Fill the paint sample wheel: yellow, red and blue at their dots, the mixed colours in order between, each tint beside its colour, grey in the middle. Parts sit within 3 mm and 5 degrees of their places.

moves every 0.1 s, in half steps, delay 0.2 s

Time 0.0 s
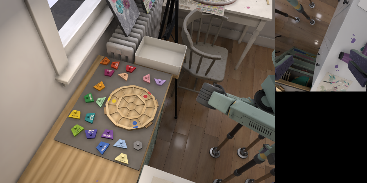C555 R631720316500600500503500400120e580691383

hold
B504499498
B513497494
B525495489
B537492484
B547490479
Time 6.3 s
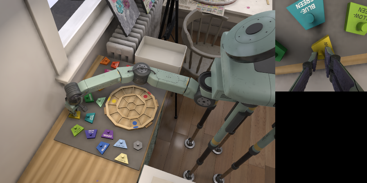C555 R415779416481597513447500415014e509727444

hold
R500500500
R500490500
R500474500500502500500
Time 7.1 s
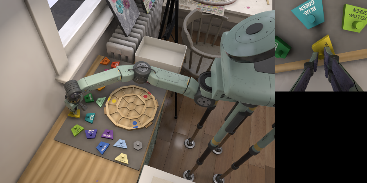C555 R416772416481597513443500418013e509725443

R589480534498578499500
R600492538499588497500e530494564
R603498538499592497500e536482561
R605500539498594499500e542472562
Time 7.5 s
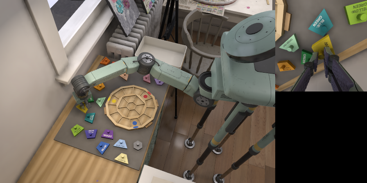C555 R432766422488597520412499453013e515719454

R607500540497594501500e547474565
R603502538496590502500e547490565
R595502535498584503500
R580504529500572504500
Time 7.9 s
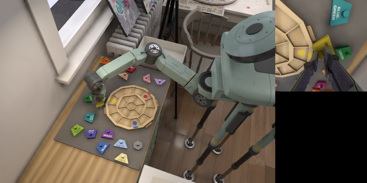C555 R457766431502598522404496528013e527714473

R556516519501550503500
R535526511501532503500
R516528505501516503500
R506522501501506503500
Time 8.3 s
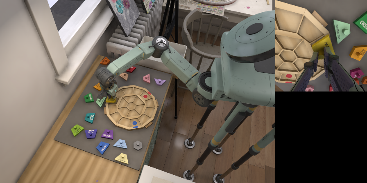C555 R470768436507598520421493561013e534714480

hold
R502504501
hold
R500500500
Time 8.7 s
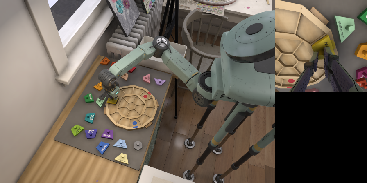C555 R471772436507598521425491565013e536715482

hold
R502506501500502500500
R505512503
R506510501
R505506499499500497500
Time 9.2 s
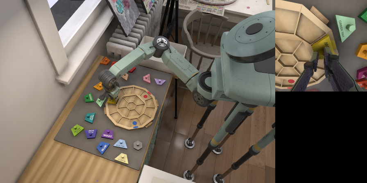C555 R471773436507598521425491566013e536716482

R501510498497500489500e492496490
R496514500494500483500e487488483
R495512501e491492488
R497504501498500496500e499496497
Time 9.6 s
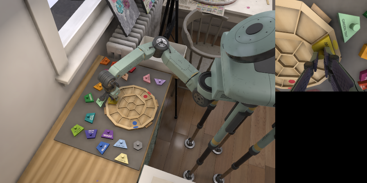C555 R472775436514597518425498566013e534715481

hold
hold
R500500500500500500525
hold
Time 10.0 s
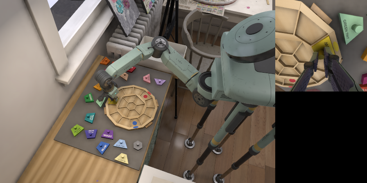C555 R471776436515597517425500566013e534715481

R500498500
R500496500
R500488500
R502482501
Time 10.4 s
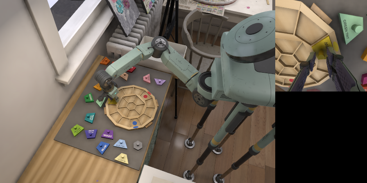C555 R471776436515597517425500566031e534715480

R502476508500496500500
R507476520499492502500
R514482548496480502500
R524490577492468505500
